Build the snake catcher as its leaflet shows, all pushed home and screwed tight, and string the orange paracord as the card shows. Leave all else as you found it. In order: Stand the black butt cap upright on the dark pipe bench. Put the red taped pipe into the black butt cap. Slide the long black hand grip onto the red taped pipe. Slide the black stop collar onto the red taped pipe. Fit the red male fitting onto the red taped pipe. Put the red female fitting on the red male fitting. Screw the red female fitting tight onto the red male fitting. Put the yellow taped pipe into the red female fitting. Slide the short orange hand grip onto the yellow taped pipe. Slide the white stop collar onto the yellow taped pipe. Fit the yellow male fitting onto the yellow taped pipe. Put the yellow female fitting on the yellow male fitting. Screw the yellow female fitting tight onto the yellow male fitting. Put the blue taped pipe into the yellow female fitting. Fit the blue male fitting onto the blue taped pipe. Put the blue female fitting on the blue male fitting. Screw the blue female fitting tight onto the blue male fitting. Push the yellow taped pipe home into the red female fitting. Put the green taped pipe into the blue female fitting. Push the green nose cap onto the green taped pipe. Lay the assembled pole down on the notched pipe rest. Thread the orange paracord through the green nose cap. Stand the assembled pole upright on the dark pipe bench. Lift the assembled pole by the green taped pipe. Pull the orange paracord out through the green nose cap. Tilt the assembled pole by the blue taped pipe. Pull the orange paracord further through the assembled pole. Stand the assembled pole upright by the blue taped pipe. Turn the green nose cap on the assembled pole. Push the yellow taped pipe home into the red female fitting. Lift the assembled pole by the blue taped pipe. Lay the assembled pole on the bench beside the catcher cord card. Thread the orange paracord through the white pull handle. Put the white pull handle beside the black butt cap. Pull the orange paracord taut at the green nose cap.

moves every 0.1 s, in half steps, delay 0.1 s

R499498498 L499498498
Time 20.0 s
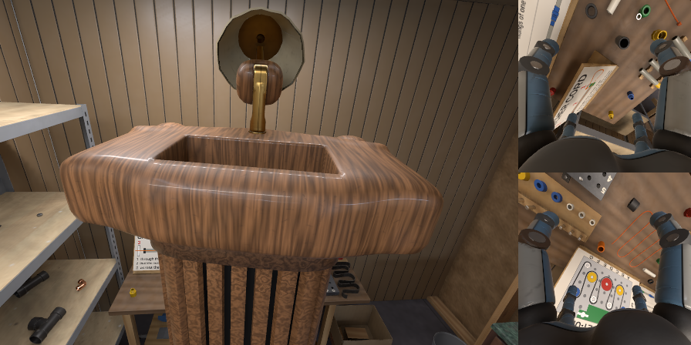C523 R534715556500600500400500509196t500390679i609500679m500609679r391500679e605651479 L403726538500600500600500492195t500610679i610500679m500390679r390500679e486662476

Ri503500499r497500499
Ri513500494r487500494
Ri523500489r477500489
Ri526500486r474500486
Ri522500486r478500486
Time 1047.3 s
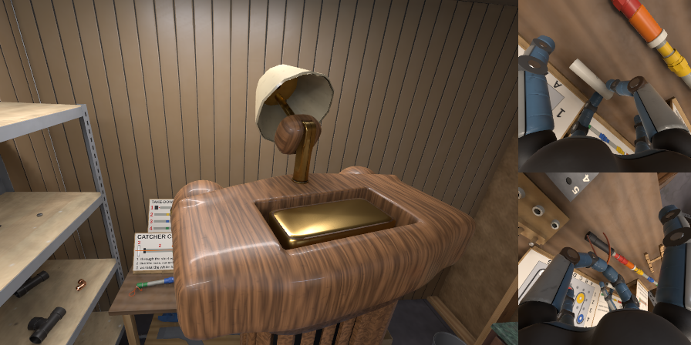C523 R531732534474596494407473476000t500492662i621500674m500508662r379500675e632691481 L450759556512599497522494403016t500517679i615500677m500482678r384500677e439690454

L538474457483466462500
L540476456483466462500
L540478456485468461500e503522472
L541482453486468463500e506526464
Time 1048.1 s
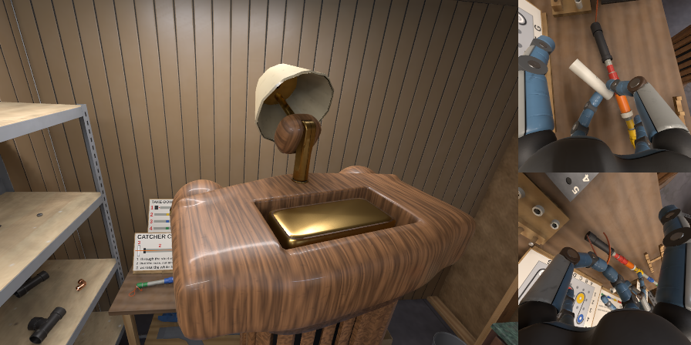C523 R531732534474596494407474476000t500492662i621500674m500508662r379500675e632691481 L470749538565576497552452429016t500517679i615500677m500482678r384500677e443703437

L555504447485466461500
L557508446485466461500
L559508445485466461500
L561510444485466461500
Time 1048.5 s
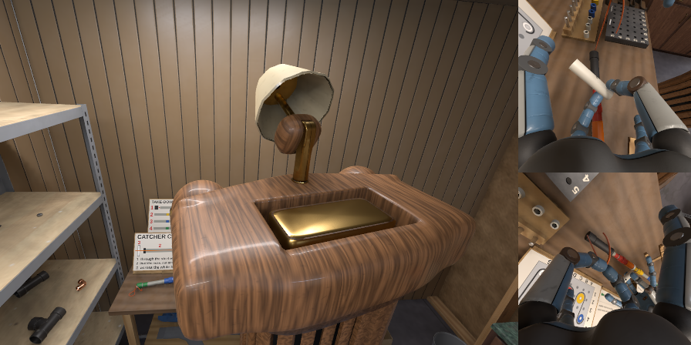C523 R531732534474596494407474476000t500492662i621500674m500508662r379500675e632691481 L483749527583555509552430450016t500517679i615500677m500482678r384500677e452713420

L561510444485466461500
L561512444487466460500
L559512445487466462500
L561510446486466463500
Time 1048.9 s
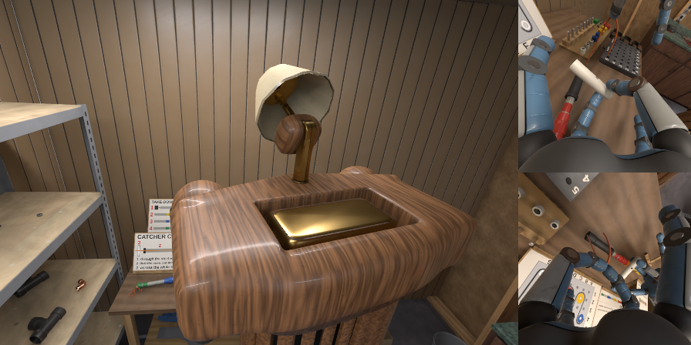C523 R531732534474596494407474476000t500492662i621500674m500508662r379500675e632691481 L497750516591533527540413472016t500517679i615500677m500482678r384500677e463720397

L564510452486466463500
L566514466488468464500
L564516482490472467500
L554518498491478475500
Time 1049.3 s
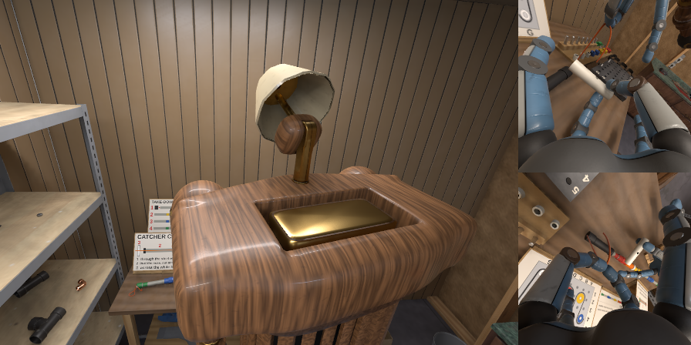C523 R531732534474596494407474476000t500492662i621500674m500508662r379500675e631691481 L511752507588512547519402489016t500517679i615500677m500482678r384500677e474721376

L546516510493482484500
L539514520495488489500
L534512522499490492500
L529512522499492492500
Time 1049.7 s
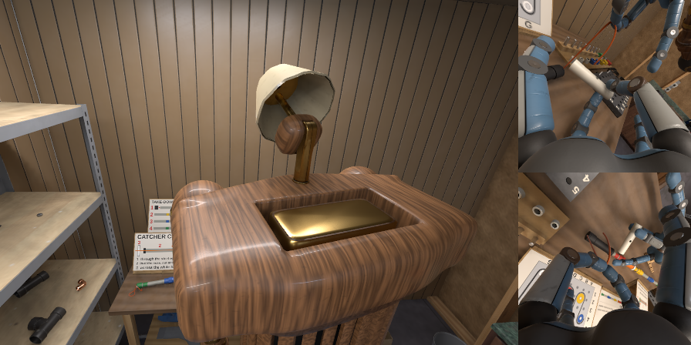C523 R531732534474596494406474476000t500492662i621500674m500508662r379500675e631691481 L522755510582504557506400497016t500517679i615500677m500482678r384500677e477721371

L529512522497492493500
L529510520498492495500
L525508517498494495500m502511495
L515504509
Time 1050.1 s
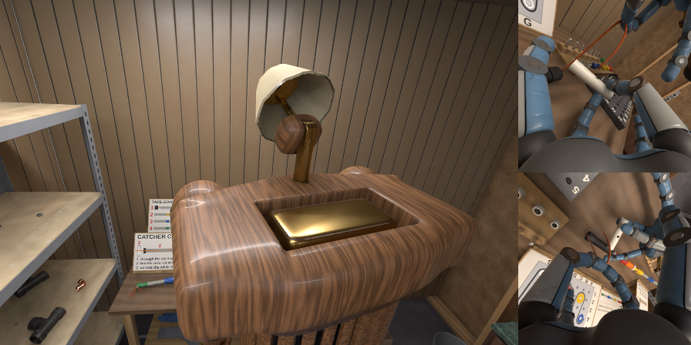C523 R531732534474596494406474476000t500492662i621500674m500508662r379500675e631691481 L529758515579500562501400499016t500517679i615500677m500482678r384500677e477721374

hold
hold
Lm500512494
hold
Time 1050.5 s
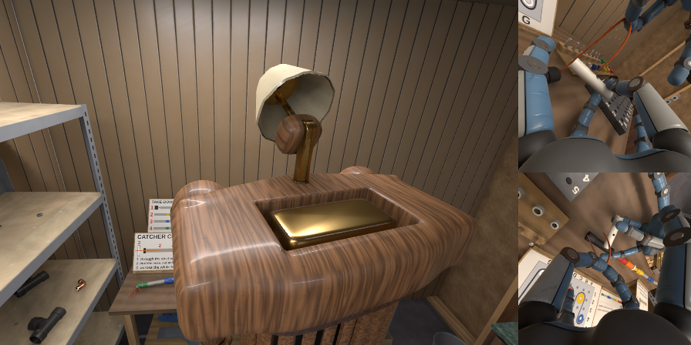C523 R531732534474596494406474476000t500492662i621500674m500508662r379500675e631691481 L531758517578499563500400500016t500517678i615500677m501481679r384500677e476721375

hold
hold
hold
hold
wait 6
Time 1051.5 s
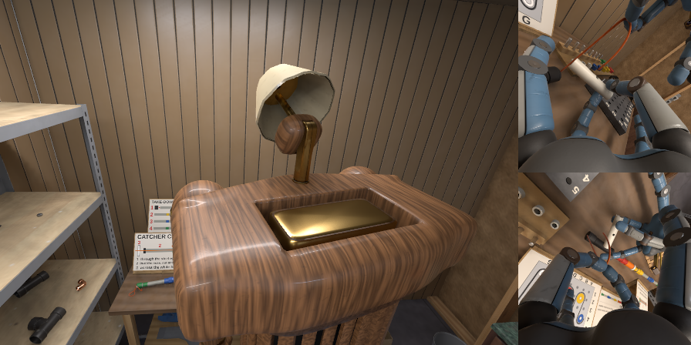C523 R531732534474596494407474476000t500492662i621500674m500507662r379500675e631691481 L531758517578500563500400500016t500517678i615500677m501481679r384500677e476721375

hold
hold
Lm499512493
hold
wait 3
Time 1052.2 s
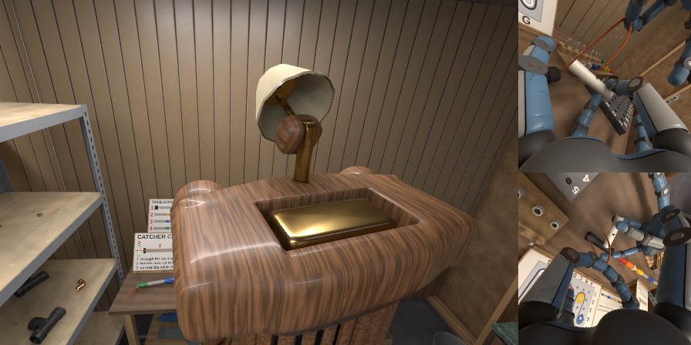C523 R531732534474596494407474476000t500492662i621500674m500507662r379500675e631691481 L531758517578500563500400500016t500517679i615500677m500482678r384500677e476721375

hold
L501500502
L504500505503500501500
L507500506503500503500
L510500507503500503500
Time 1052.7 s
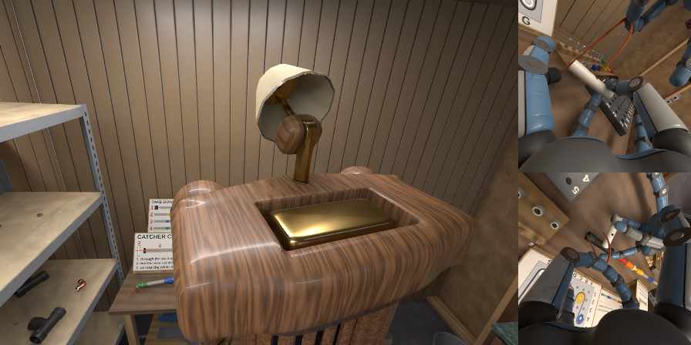C523 R531732534474596494406474476000t500492662i621500674m500507662r379500675e631691481 L531759518578499563500400499016t500517679i615500677m499482678r384500677e476721376

L512500508503500503500
L513500510503500503500
L511500510
L508498508
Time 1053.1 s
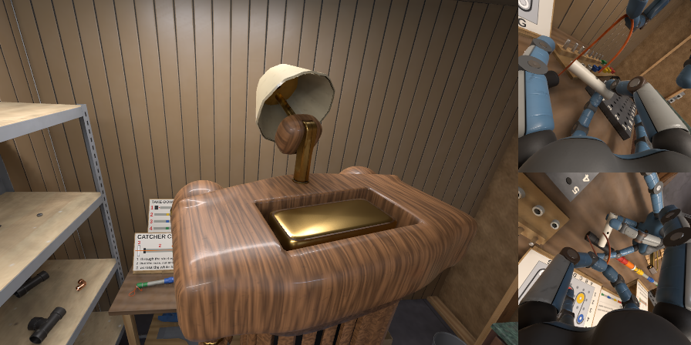C523 R531732534474596494406474476000t500492662i621500674m500507662r379500675e631691481 L534759520578499562502400496016t500517679i615500677m499482678r384500677e475721379

L506498504
L505498502
L503498501m502512494
hold
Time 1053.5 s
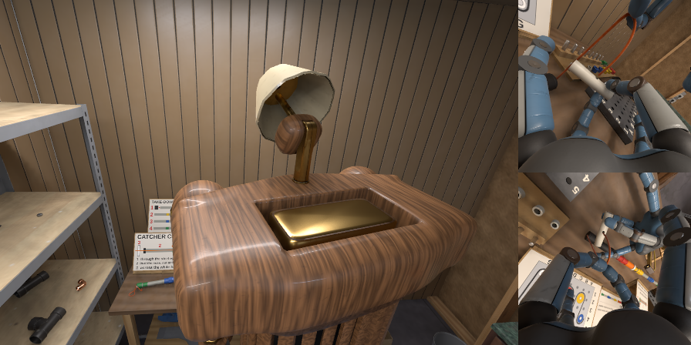C523 R531732534474596494406474476000t500492662i621500674m500507662r379500675e631691481 L536759522578500563502400496016t500517679i615500677m499482678r384500677e474721381

hold
hold
hold
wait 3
Lm500512494
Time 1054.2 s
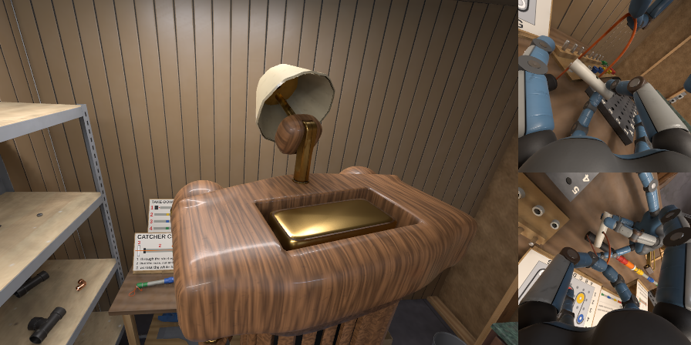C523 R531732534474596494407474476000t500492662i621500674m500507662r379500675e631691481 L536759522578500563502400496016t500517679i615500677m501481678r384500677e474721381

hold
L500496496
L500492496
L498490496
L498490496
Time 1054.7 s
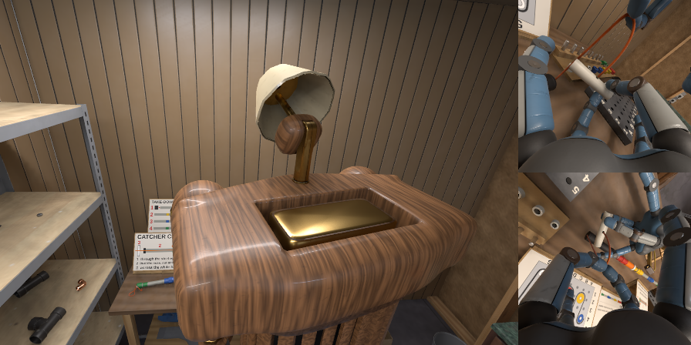C523 R531732534474596494407474476000t500492662i621500674m500507662r379500675e631691481 L536758522578500563502400496016t500517679i615500677m500481679r384500677e475721380

L498490496502500499500
L498490496503500497500
L498492495505500496500
L496492495505498496500
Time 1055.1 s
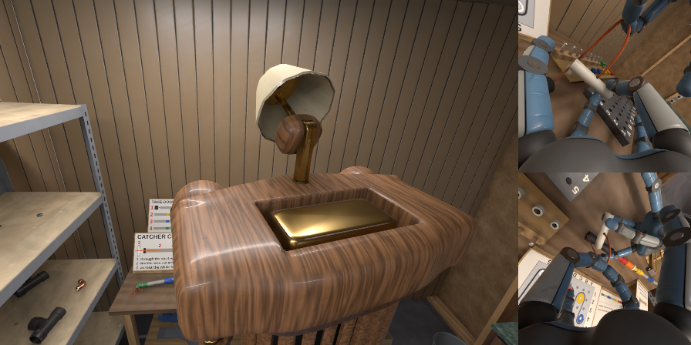C523 R531732534474596494407474476000t500492662i621500674m500507662r379500675e631691481 L536757522578498563501400495016t500517679i615500677m500481679r384500677e475721380

L496492495504498494500
L498490496504500494500
L498490496505500496500
L498490496505500496500
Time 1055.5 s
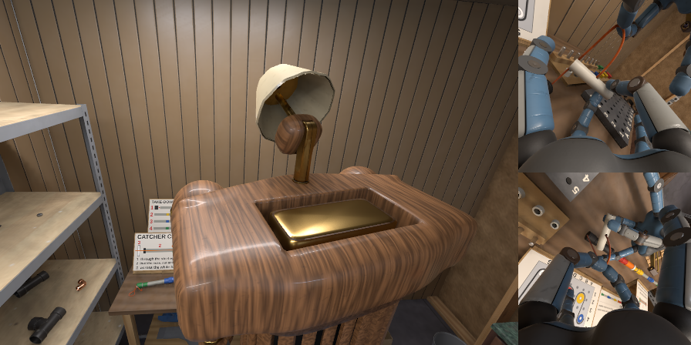C523 R531732534474596494407474476000t500492662i621500674m500507662r379500675e631691481 L536755521577493563498400493016t500517679i615500677m500481679r384500677e475721380

L498488496
L499488498
L501488497
L500490496
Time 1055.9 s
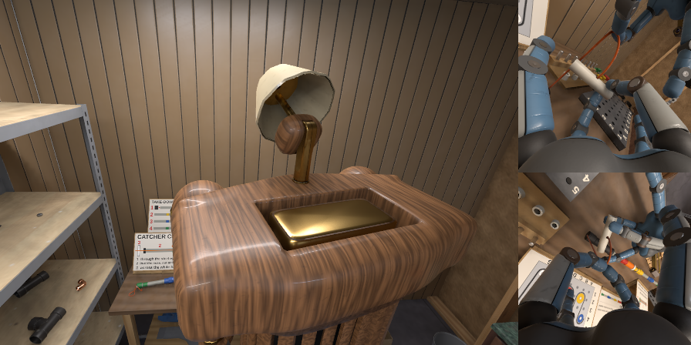C523 R531732534474596494407474476000t500492662i621500674m500507662r379500675e631691481 L536753521577491563496401491016t500517679i615500677m500481679r384500677e475721379

hold
hold
hold
R499502498
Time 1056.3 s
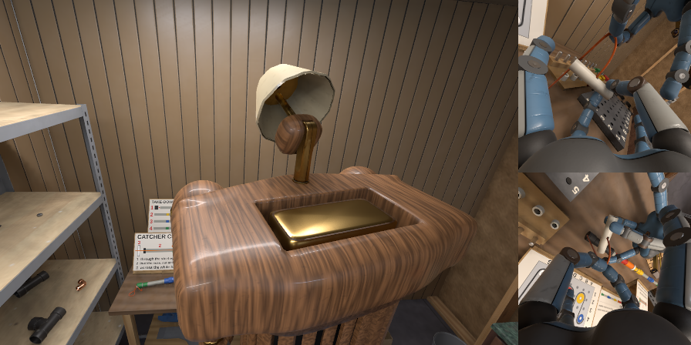C523 R531732534474596494407474476000t500492662i621500674m500507662r379500675e631691481 L536752521577491563496401491016t500517679i615500677m500481679r384500677e475721379

R500506496 L499498498t500493496m499512493
R500510496
R500512496
R499516494
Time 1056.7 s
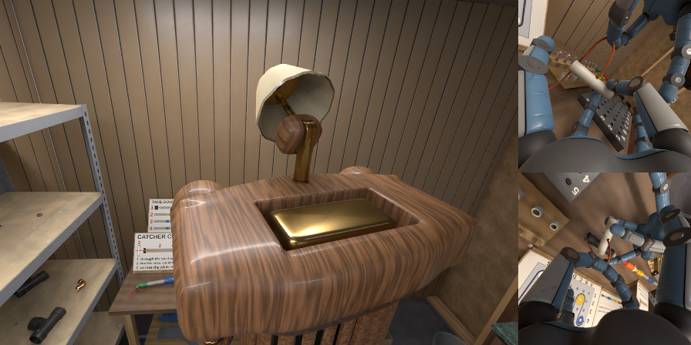C523 R531734534474596494406474476000t500492662i621500674m500507662r379500675e631692480 L536752521577491563496401491016t500517679i615500677m499482678r384500677e475721379

R499518494
R499518494
R499516494 Lt500492496m501511495
R501516493
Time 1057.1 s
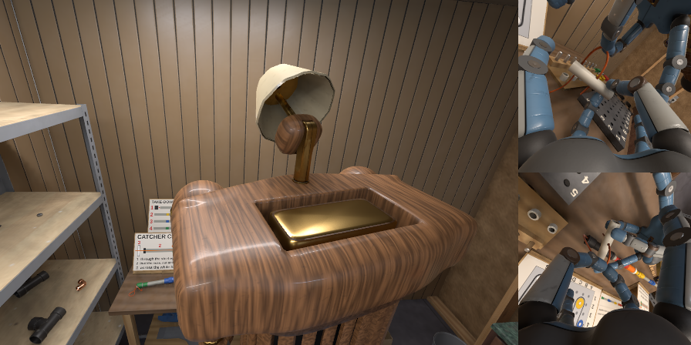C523 R531738533474596494407474476000t500492662i621500674m500507662r379500675e631693478 L536752521577491563496401491016t500517679i615500677m499482678r384500677e475721379

R500514491
R500514491
R500512491
R500510491
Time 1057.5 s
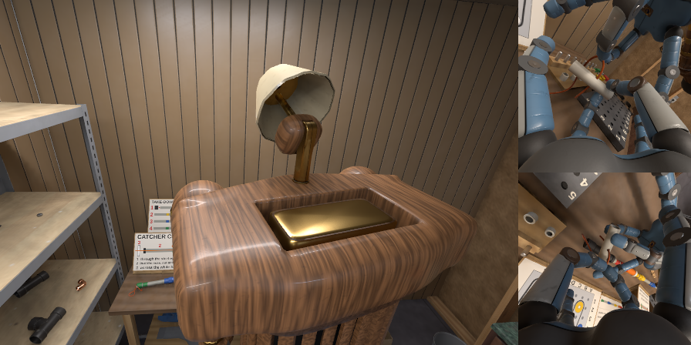C523 R532742532474596494407473476000t500492662i621500674m500507662r379500675e632695476 L536752521577491563496401491016t500517679i615500677m499482679r384500677e475721379

R500510491
R500508491
R501504493
R500502496
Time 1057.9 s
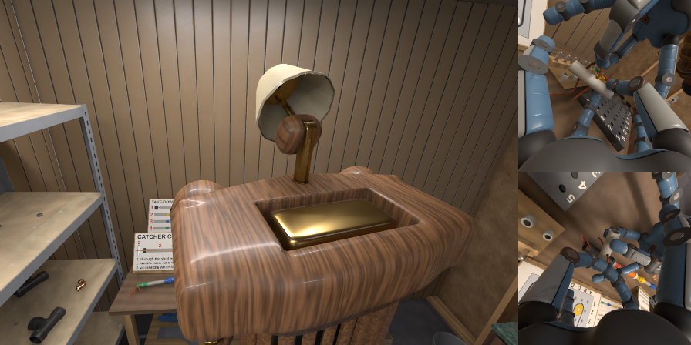C523 R532744531474596494407474476000t500492662i621500674m500507662r379500675e632696474 L536752521577491563496401491016t500517679i615500677m499482679r384500677e475721379

hold
Lm502512493
hold
hold
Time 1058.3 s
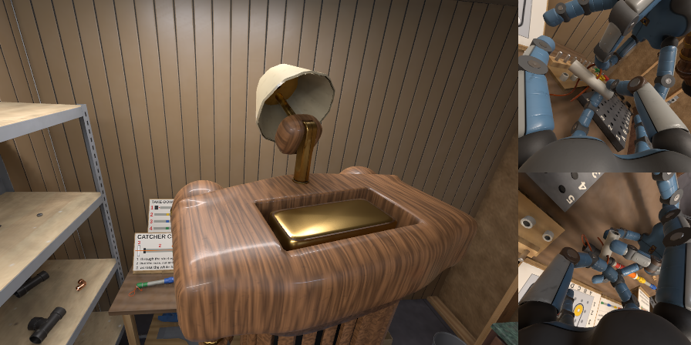C523 R532745530474596494407474476000t500492662i621500674m500507662r379500675e632696474 L536752521577491563496401491016t500517679i615500677m500482678r384500677e475721379

hold
hold
hold
Lm500511494
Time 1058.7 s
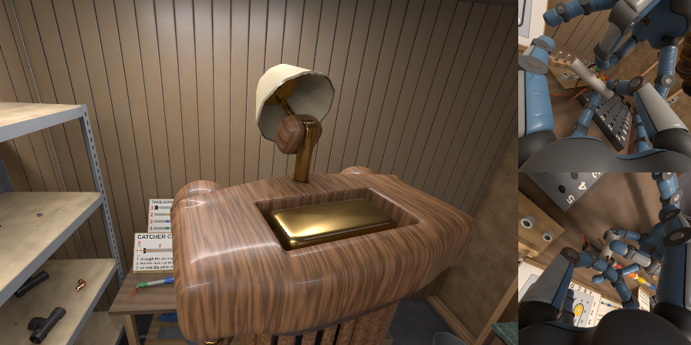C523 R532745530474596494406474476000t500492662i621500674m500507662r379500675e632696474 L536752521577491563496401491016t500517679i615500677m501482678r384500677e475721379

hold
hold
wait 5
Rt500502498i501500499m500497497r499500499
Rt500497500i510500495m500502499r490500494
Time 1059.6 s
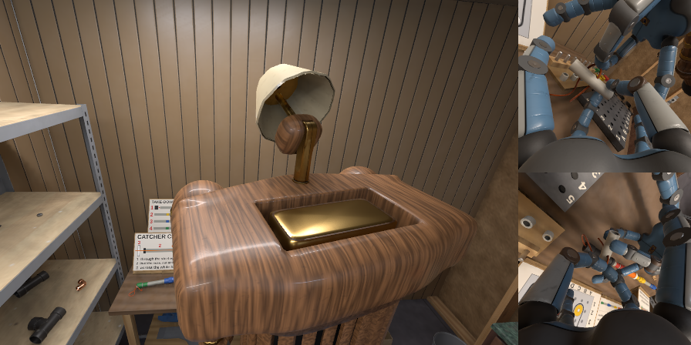C523 R532745530474596494406474476000t500492662i621500674m500507662r379500675e632696474 L536752521577491563496401491016t500517679i615500677m500482678r384500677e475721379

R498496496t500490500i516500490m500510500r484500490
Rt500486501i520500486m500514501r484500489
Ri516500488r485500489
Rr489500491
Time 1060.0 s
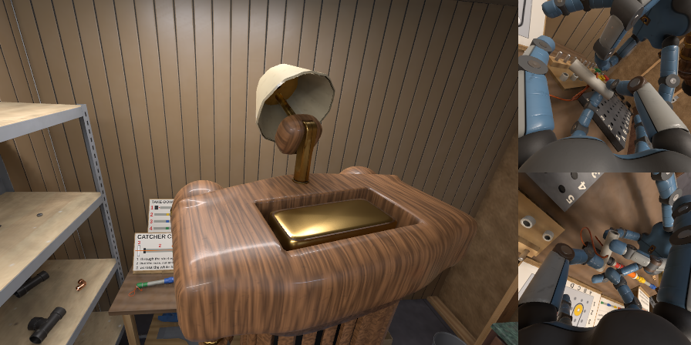C523 R532744530474596494407474476016t500481663i638500664m500517662r364500665e632696474 L536752521577491563496401491016t500517679i615500677m500482678r384500677e475721379

Ri506500496r493500495
Rr496500497
hold
hold
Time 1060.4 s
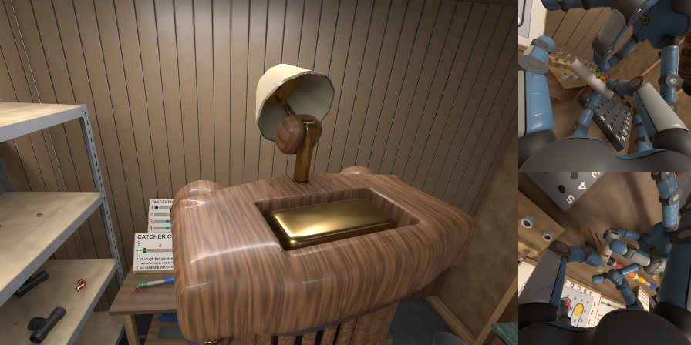C523 R532744530474596494407474476024t500478663i646500658m500522663r354500658e632696474 L536752521577491563496401491016t500517679i615500677m500482678r384500677e475721379

R501492497
R508480499i502500498
R517470499
R529462500
